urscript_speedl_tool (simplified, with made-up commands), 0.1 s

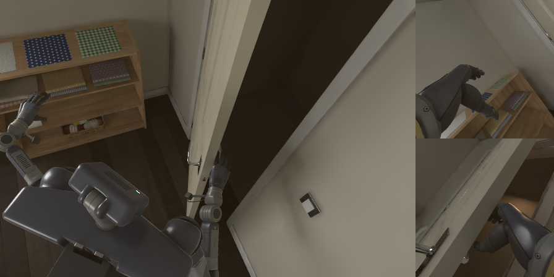R 194 1117 548, 17 51 84, 10 -86 50, 65, tips 15 7 124, 21 87 126, 4 87 125, -12 88 122, -28 90 109. L -603 1150 791, 21 64 74, -17 77 -62, 96, tips 15 12 123, 21 -106 124, 4 -106 125, -13 -107 122, -28 -104 102. Camera 2247, 12 85 51, 99 -13 0

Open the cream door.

right: speedl(in_tool([0.231, -0.020, -0.033, 0.01, 0.17, -0.08]), a=5)
right: rq_move(82)
right: set_thumb([0.000, 0.000, 0.000])
right: set_index([0.000, 0.000, 0.000])
right: set_middle([0.000, 0.000, 0.000])
right: set_ring([0.000, 0.000, 0.000])
right: set_little([0.000, 0.000, 0.000])
left: speedl(in_tool([0.002, -0.001, 0.001, 0.00, 0.00, 0.00]), a=5)
left: rq_move(0)
left: set_thumb([0.000, 0.000, 0.000])
left: set_index([0.000, 0.000, 0.000])
left: set_middle([0.000, 0.000, 0.000])
left: set_ring([0.000, 0.000, 0.000])
left: set_little([0.000, 0.000, 0.000])
